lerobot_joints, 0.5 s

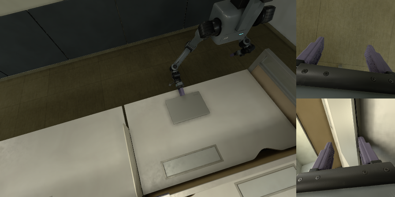R joints -32 -5 54 102 -54 4 -85, 290 -467 788, 94 1 -35, -35 -1 -94, 57. L joints -63 -2 8 130 16 -99 -23, -43 308 751, -52 0 -85, 0 100 0, 94. Torso joints 430. Base. Camera 862 -855 2000, -46 4 -89, 25 96 -9
{"right_j1.pos": -31.6, "right_j2.pos": -5.1, "right_j3.pos": 53.7, "right_j4.pos": 102.5, "right_j5.pos": -54.3, "right_j6.pos": 3.6, "right_j7.pos": -85.4, "right_grip.pos": 61, "left_j1.pos": -63.0, "left_j2.pos": -2.1, "left_j3.pos": 8.1, "left_j4.pos": 130.4, "left_j5.pos": 15.5, "left_j6.pos": -99.2, "left_j7.pos": -23.3, "left_grip.pos": 100, "t1.pos": 429.9, "forward.pos": 0.0, "left.pos": 0.0, "turn_left.pos": 0.0}

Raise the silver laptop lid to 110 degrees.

{"right_j1.pos": -31.9, "right_j2.pos": -5.2, "right_j3.pos": 54.2, "right_j4.pos": 105.6, "right_j5.pos": -54.6, "right_j6.pos": 2.9, "right_j7.pos": -83.1, "right_grip.pos": 59, "left_j1.pos": -62.8, "left_j2.pos": -2.0, "left_j3.pos": 8.0, "left_j4.pos": 130.4, "left_j5.pos": 15.5, "left_j6.pos": -99.3, "left_j7.pos": -23.1, "left_grip.pos": 100, "t1.pos": 430.2, "forward.pos": -0.1, "left.pos": 0.0, "turn_left.pos": 0.0}
